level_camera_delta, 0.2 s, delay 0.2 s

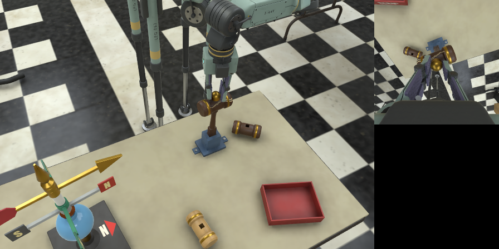R 89 649 638, 0 100 0, -100 0 -9, 26. Base. Camera 1657, 1 78 62, 100 -1 0

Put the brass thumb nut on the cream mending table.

R500500500500400500474
